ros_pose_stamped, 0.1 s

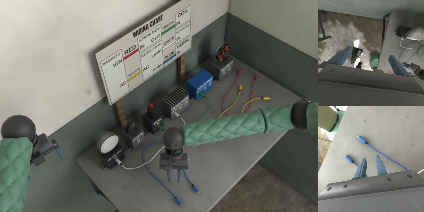R 627 36 65, -26 22 -94, 64 77 0, 26. L 822 421 352, 0 0 -100, 0 -100 0, 110. Base. Camera 165 376 1288, 52 -33 -79, -60 -80 -6
right_pose: {position: {x: 0.6267, y: 0.0362, z: 0.0649}, orientation: {x: -0.337, y: -0.926, z: -0.059, w: 0.161}}
right_gripper: {position: 0.0263}
left_pose: {position: {x: 0.8215, y: 0.4215, z: 0.3520}, orientation: {x: 1.000, y: 0.000, z: -0.001, w: 0.001}}
left_gripper: {position: 0.1100}
base: {forward: 0.0000, left: 0.0000, turn_left: 0.000}

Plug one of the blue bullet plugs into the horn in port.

right_pose: {position: {x: 0.5962, y: 0.0495, z: 0.0615}, orientation: {x: -0.188, y: -0.966, z: -0.031, w: 0.173}}
left_pose: {position: {x: 0.8215, y: 0.4212, z: 0.3521}, orientation: {x: 1.000, y: 0.000, z: -0.002, w: 0.001}}
